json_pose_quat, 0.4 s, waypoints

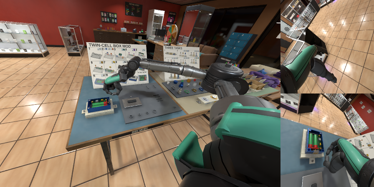R 533 -230 61, 4 3 -100, 77 64 5, 0, tips 18 36 106, 19 54 108, 7 45 63, -10 43 56, -22 42 51. L 477 360 298, 0 0 -100, -85 -53 0, 96, tips 15 12 123, 21 -106 124, 4 -106 125, -13 -107 122, -28 -104 102. Base. Head -40 30. Camera 135 -58 390, 58 -56 -59, -64 -76 10
{"right": {"position": [0.533, -0.230, 0.061], "rotation": [0.012, 0.425, 0.905, 0.021], "gripper": 0.000, "thumb": [0.018, 0.036, 0.106], "index": [0.019, 0.054, 0.108], "middle": [0.007, 0.045, 0.063], "ring": [-0.010, 0.043, 0.056], "little": [-0.022, 0.042, 0.051]}, "left": {"position": [0.477, 0.360, 0.298], "rotation": [0.000, -0.875, 0.484, -0.001], "gripper": 0.096, "thumb": [0.015, 0.012, 0.123], "index": [0.021, -0.106, 0.124], "middle": [0.004, -0.106, 0.125], "ring": [-0.013, -0.107, 0.122], "little": [-0.028, -0.104, 0.102]}, "base": [0.000, 0.000, 0.000], "head": [-0.704, 0.522]}

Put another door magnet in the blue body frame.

{"right": {"position": [0.538, -0.206, 0.057], "rotation": [0.012, 0.425, 0.905, 0.023], "thumb": [0.019, 0.043, 0.103], "index": [0.020, 0.048, 0.105], "little": [-0.021, 0.041, 0.052]}, "left": {"position": [0.477, 0.359, 0.298]}}
